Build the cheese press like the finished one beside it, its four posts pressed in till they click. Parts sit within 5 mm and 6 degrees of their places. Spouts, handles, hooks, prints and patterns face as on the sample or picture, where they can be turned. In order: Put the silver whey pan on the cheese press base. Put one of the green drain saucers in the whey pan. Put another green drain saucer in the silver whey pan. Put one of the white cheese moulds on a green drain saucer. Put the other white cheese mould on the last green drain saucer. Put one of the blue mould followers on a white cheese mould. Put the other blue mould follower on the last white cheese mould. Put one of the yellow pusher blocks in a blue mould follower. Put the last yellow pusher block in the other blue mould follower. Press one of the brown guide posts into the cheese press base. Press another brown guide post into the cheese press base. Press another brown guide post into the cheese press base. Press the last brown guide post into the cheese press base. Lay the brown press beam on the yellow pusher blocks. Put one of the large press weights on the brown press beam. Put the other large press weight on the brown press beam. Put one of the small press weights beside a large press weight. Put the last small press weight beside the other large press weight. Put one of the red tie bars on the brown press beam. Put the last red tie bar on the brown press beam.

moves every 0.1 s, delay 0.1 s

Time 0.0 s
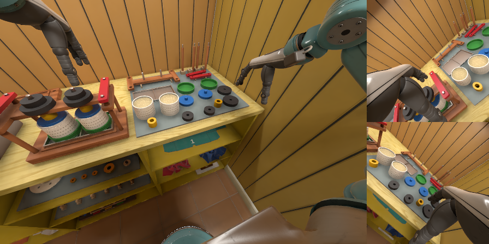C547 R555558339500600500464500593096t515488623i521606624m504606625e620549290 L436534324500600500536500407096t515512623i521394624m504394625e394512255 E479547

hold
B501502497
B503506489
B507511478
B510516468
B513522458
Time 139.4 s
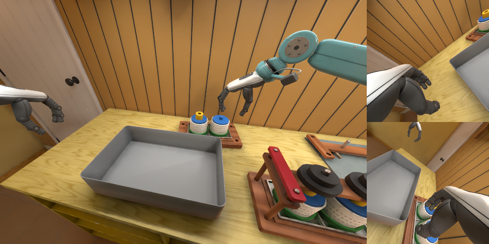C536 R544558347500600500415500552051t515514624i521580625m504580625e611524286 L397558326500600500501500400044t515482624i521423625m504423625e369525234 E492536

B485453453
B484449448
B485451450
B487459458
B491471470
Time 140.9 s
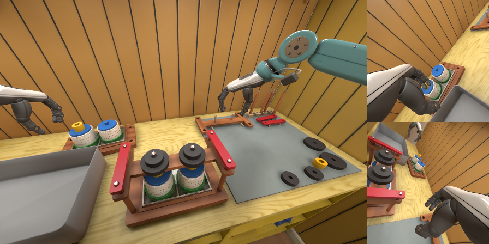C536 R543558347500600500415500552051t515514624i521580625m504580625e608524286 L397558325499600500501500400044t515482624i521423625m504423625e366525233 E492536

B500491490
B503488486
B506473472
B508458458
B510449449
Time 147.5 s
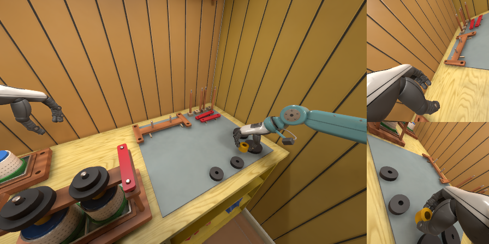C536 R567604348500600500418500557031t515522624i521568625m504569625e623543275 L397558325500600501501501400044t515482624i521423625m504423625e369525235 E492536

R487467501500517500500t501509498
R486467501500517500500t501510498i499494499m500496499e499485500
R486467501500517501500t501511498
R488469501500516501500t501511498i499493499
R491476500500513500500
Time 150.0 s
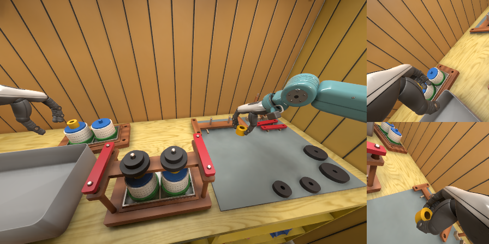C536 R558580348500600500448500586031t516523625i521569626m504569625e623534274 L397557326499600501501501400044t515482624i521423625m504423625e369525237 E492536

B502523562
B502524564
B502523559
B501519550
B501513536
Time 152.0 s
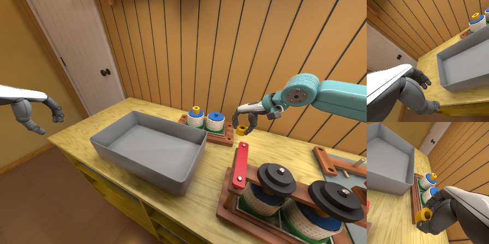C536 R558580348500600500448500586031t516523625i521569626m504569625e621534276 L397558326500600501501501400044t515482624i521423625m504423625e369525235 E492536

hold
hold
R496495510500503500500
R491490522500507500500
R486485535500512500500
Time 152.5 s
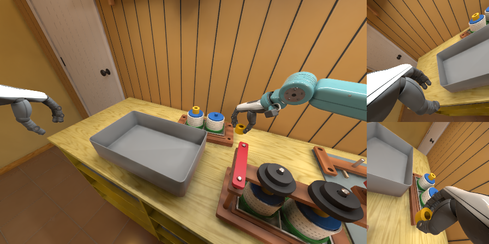C536 R557579351500600500451500587031t516523625i521569626m504569625e621533277 L397558326500600501501501400044t515482624i521423625m504423625e369525236 E492536

R484483544501515500500
R482488549501516500500e462486535
R480495550501517501500t500510498i500494498m500497499e457490534
R480504550501517500500t500511498i500493498e454495532
R482510547501516500500m500496499e453502530
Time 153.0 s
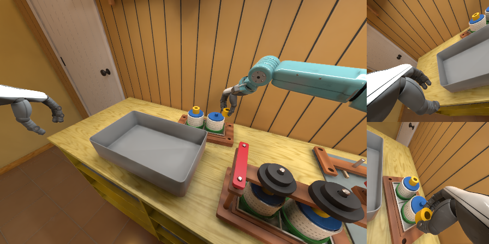C536 R548573375499600500477500597031t516523625i521568625m504569625e603527294 L397558326499600500501500400044t515482624i521423625m504423625e369525236 E492536

R486510538501513500500e460504522
R490508526501509500500e470503514
R495505514e484503507
hold
R501501501501500500500
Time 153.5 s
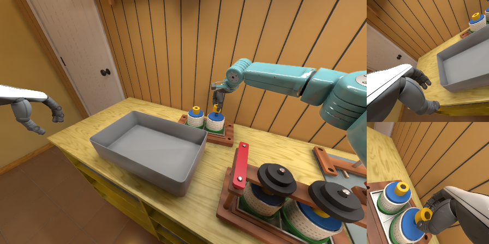C536 R542577390499600501493499600031t516523625i522568625m504569625e585528304 L397558326500600501501501400044t515482624i521423625m504423625e369525235 E492536

hold
hold
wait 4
R501500500
R502500500
hold
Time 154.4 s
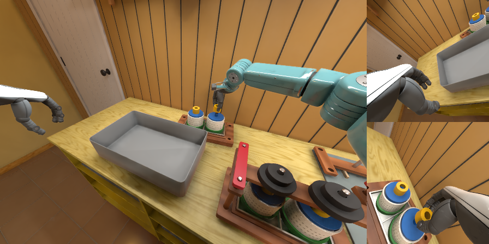C536 R542577390499600501493499600031t516523625i522568625m504569625e585528304 L397558326500600501501501400044t515482624i521423625m504423625e369525235 E492536

hold
hold
R500505500
R500510499
R501513499
R501512500
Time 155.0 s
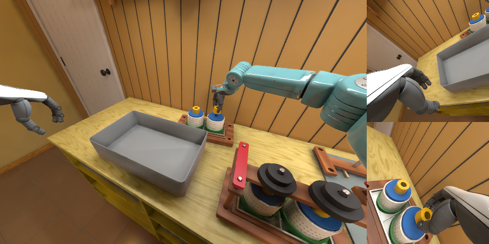C536 R543580390499600501493499600031t516523625i522568625m504569625e586529304 L397558326500600501501501400044t515482624i521423625m504423625e369525235 E492536

R500512500
R499512500
hold
R500502500
hold
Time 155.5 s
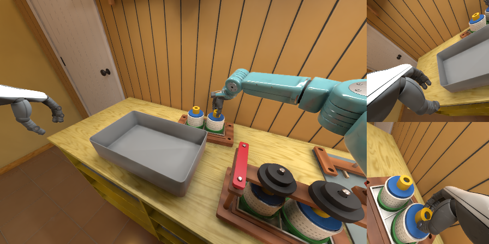C536 R543585390499600501493499600031t516523625i522568625m504569625e586532304 L397558326500600501501501400044t515482624i521423625m504423625e369525235 E492536

hold
R500501500t500506499i500497499m500498499
Rt500499500i500499500m500499500
Ri500501500m500501500
R500499500t500498500i500502500m500502500
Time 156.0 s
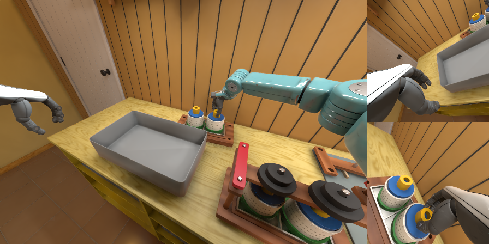C536 R543585390499600501493499600033t516521625i522569625m504569625e586532305 L397558326500600501501501400044t515482624i521423625m504423625e369525236 E492536

R500491500t500498500i500502500m500503500
R501481498t500497500i500503500m500503500
R509476488t500493500i500508500m500508500
R519477476t499502500i499500500m500499500e529485483
R529483465t500508499i499495499m500496499e541486475
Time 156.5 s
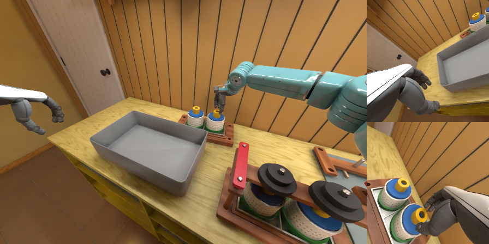C536 R545578386499600501493498600044t516516625i522575625m504576625e589529303 L397558326500600500501500400044t515482624i521423625m504423625e369525235 E492536

R533490458499500500500t500504500i499498500m500498500
R535494455t500502500i499500500m500499500
R535493455t500504499i500498500m500499500
R534493455t500502500i500498500m500498500
R533493458498500499500t500502500m500499500
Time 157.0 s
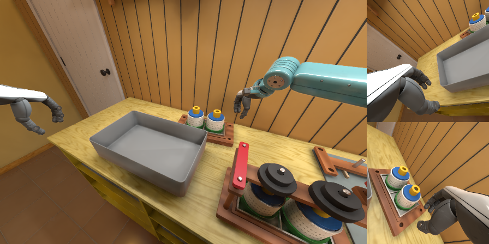C536 R563572364499600502493498600032t516524624i521570625m504572625e612527286 L397558326500600501501501400044t515482624i521423625m504423625e369525235 E492536

R527495466t500505499i500497499m500498499
R519496476t500499500i501500500m500499500
R510498488i500501500
hold
hold
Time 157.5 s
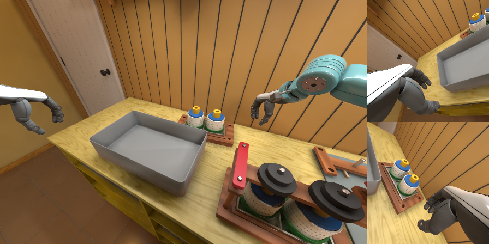C536 R573570351500600500493500600031t515524624i521570625m504570625e624531272 L397558326500600501501501400044t515482624i521423625m504423625e369525236 E492536

hold
B499499499
B496493497
B489482493
R502501499 B482470488
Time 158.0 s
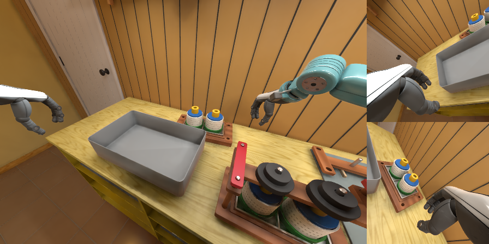C536 R573570351500600500493500600031t515524624i521570625m504570625e623531273 L397558325500600500501500400044t515482624i521423625m504423625e369525235 E492536

Re500498499 B475461484
B470454481
B468451480
B469451480
B472455481
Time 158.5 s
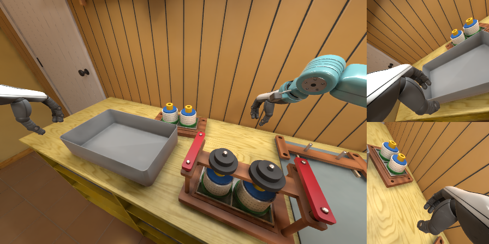C536 R573570351500600500493500600031t515524624i521570625m504570625e620531275 L397558326500600500501500400044t515482624i521423625m504423625e366525236 E492536

B477463484
B483473488
B490484493
B496493497
B495491496
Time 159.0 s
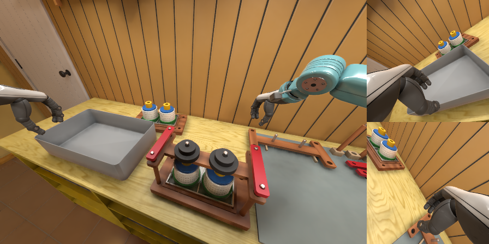C536 R573570351500600500493500600031t515524624i521570625m504570625e623531273 L397557326499600501501501400044t515482624i521423625m504423625e368525236 E492536

B490479492
B483465486
B477455482
B474449480
B474447479
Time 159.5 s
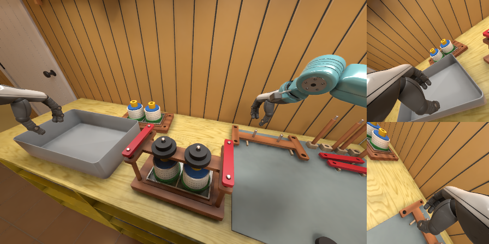C536 R573570351500600500493500600031t515524624i521570625m504570625e620531274 L397558326500600500501500400044t515482624i521423625m504423625e366525235 E492536

B475449480
B478456482
B482465486
B488477490
B495489495
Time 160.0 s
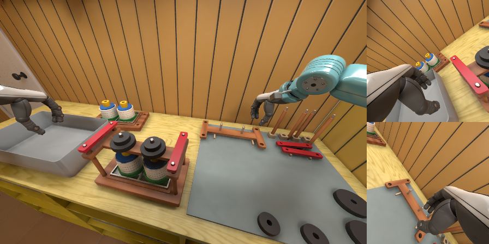C536 R573570351500600500493500600031t515524624i521570625m504570625e621531273 L397557326499600501501501400044t515482624i521423625m504423625e367525236 E492536

hold
hold
hold
hold
hold
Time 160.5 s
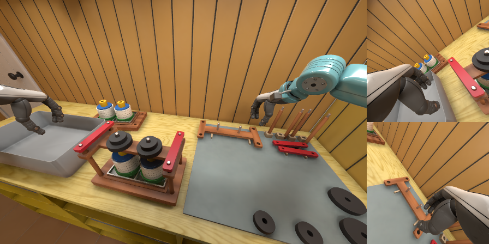C536 R573570351500600500493500600031t515524624i521570625m504570625e624531272 L397558326500600501501501400044t515482624i521423625m504423625e369525236 E492536

hold
hold
hold
R509498506500504500500
R519496513500508500500
R530495520500512500500
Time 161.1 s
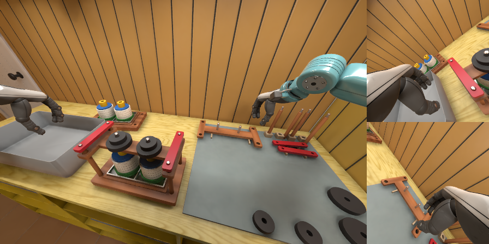C536 R575570352500600500497500600031t515524624i521570625m504570625e623531272 L397558326500600501501501400044t515482624i521423625m504423625e369525235 E492536

R538494525500515500500
R542492528500517500500
R543492528500518500500
R543492528501518499500e490491511
R543492528501518499500
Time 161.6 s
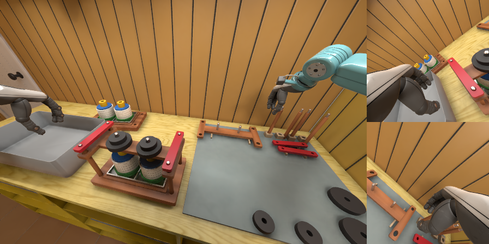C536 R596566366499600499526501597031t515524624i521570625m504570625e621530276 L397558326500600501501501400044t515482624i521423625m504423625e369525235 E492536

R542492528501518499500
R539493526500517500500
R531494521500513500500
R521496515501509499500
R511498508
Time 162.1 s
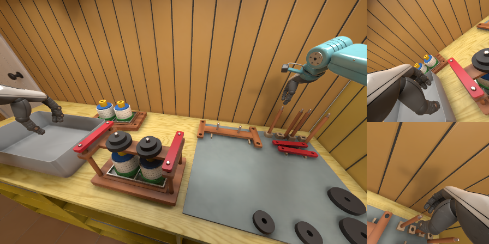C536 R616562379499600499552501585031t515524624i521570625m504570625e612526285 L397558325500600501501501400044t515482624i521423625m504423625e369525235 E492536

hold
hold
hold
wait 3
R499500500
hold
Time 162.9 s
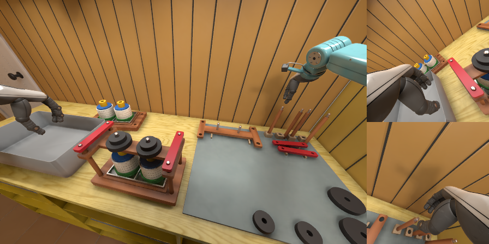C536 R617562380500600500554500584031t515524624i521570625m504570625e611526287 L397558325500600501501501400044t515482624i521423625m504423625e369525235 E492536

hold
hold
R500511501
R500522501
R500530500
R500533500500501500500e505509498
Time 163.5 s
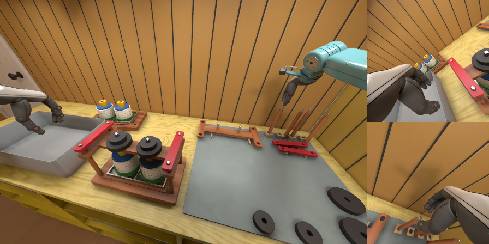C536 R617566380500600500554500584031t515524624i521570625m504570625e611528287 L397558325500600501501501400044t515482624i521423625m504423625e369525235 E492536

R501534500
R500533501
R500531500
R500528500t500502500i500499500m500498500
R501522500t500504500i500497500m500495500
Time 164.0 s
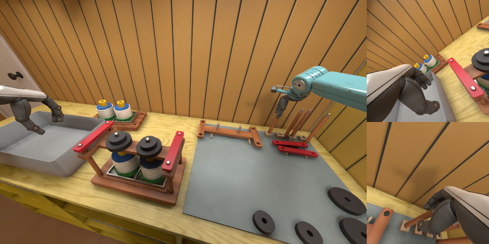C536 R617584380500600500555500584031t515524624i521570625m504570625e613533287 L397557325500600501501501400044t515482624i521423625m504423625e369525235 E492536

R500516500t500504500
R500508500t500504500i500497500m500495500
R500502500t499503500i500497500m500495500
Rt499503500i500497500m500495500
Rt500503500i500497500m500495500
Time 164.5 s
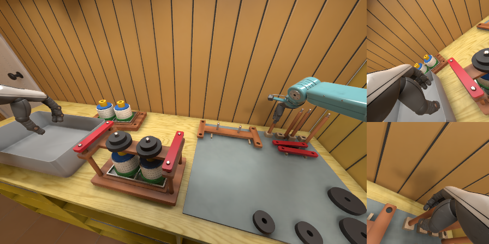C536 R617591380500600500555500584021t515529624i521566625m504563625e613536287 L397557325500600501501501400044t515482624i521423625m504423625e369525235 E492536

Rt500504500i500496500m500495500
Rm500495500
Rt500504500i500496500m500495500
Rt500499500i500496500m500500499
Ri500496500m500501499
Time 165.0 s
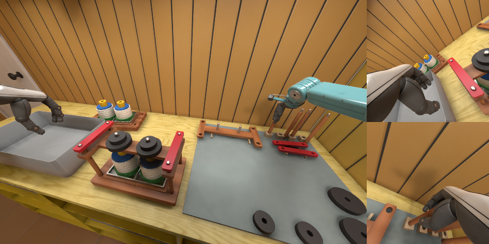C536 R617591380500600500555500584012t515532624i521561625m504557626e614536287 L397557325500600501501501400044t515482624i521423625m504423625e369525235 E492536

Ri500496500
Ri500496500
Rt500501500i500499500
Rt500506499i500499499m500499500
hold
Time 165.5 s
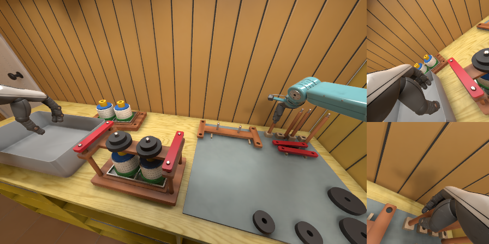C536 R617591380500600500555500584011t515531625i521556625m504558625e614536287 L397557325500600501501501400044t515482624i521423625m504423625e369525235 E492536

Ri500498499
Rm500498499
R500499500i500496499
R500494500
R499486500t501504499i500497499
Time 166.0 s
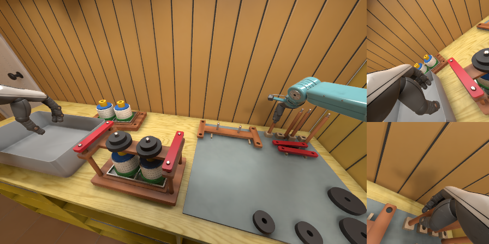C536 R617591380500600500555500584009t515533624i521557625m504557625e614536287 L397557325500600501501501400044t515482624i521423625m504423625e369525235 E492536

R499475500
R496467497499498500500e499485499
R485463490499494500500
R473463482500489500500t500505499
R465467477500486500500
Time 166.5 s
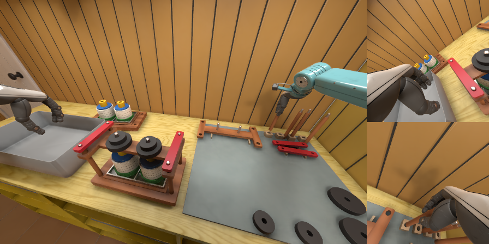C536 R614577379500600500551500586009t515533624i521557625m504557625e614531285 L397558325500600501501501400044t515482624i521423625m504423625e369525235 E492536

R462471475500485500500t501506498i500496499m500498499
R461472474500484500500m500497499
R460472473499484500500t501506498e506491488
R460472473499484501500e504490490
R460473474499484501500e502490492
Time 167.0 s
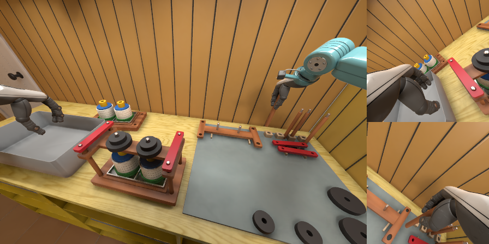C536 R595561365501600500526499597008t516533624i522556625m504557625e620527277 L397558326500600500501500400044t515482624i521423625m504423625e369525235 E492536

R461474475499484501500
R463474476499485500500
R470479480500488500500
R479485486500491500500
R490493493
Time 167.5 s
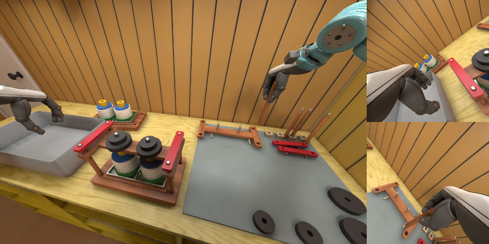C536 R575547353501600500499500600008t516533624i522556625m504557625e620522274 L397557325500600501501501400044t515482624i521423625m504423625e369525235 E492536

R497498498
R499500500499500501500
hold
hold
B501501501
